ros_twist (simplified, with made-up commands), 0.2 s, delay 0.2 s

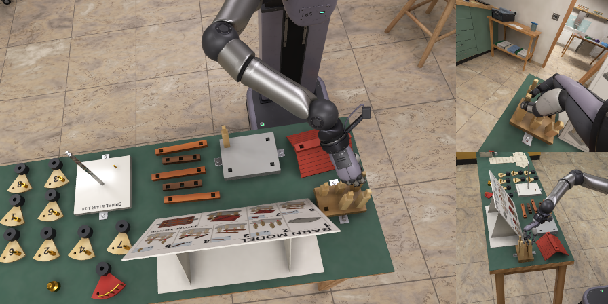R 629 15 113, 2 51 -86, 100 -5 0, 0, tips 13 30 104, 13 48 105, 5 37 59, -9 34 53. Base. Camera 930 -272 958, -44 -3 -90, 11 99 -9

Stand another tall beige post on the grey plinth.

twist: {linear: {x: 0.000, y: -0.003, z: 0.036}, angular: {x: 0.00, y: 0.00, z: 0.00}}
gripper: {position: 0.001}
thumb: {thumb_x: 0.000, thumb_y: 0.000, thumb_z: 0.000}
index: {index_x: 0.000, index_y: 0.000, index_z: 0.000}
middle: {middle_x: 0.000, middle_y: 0.000, middle_z: 0.000}
ring: {ring_x: 0.000, ring_y: 0.000, ring_z: -0.005}
cmd_vel: {linear: {x: 0.000, y: 0.000}, angular: {z: 0.00}}
